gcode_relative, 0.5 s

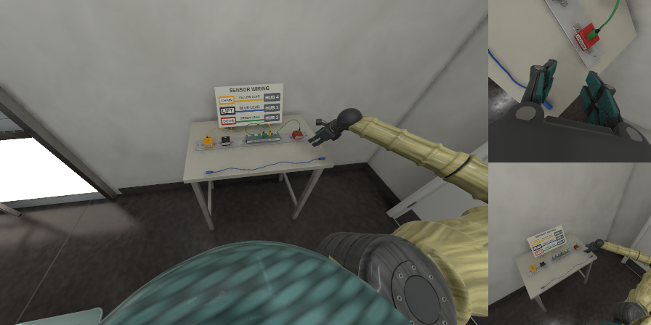R 575 -684 109, 52 -11 -84, 28 -91 29, 54. Base. Camera 122 -35 669, 61 -29 -74, -43 -90 0

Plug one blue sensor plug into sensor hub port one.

G91 G1 X-33.6 Y-2.7 Z-11.7 A0.8 B11.7 C16.9 S54.4
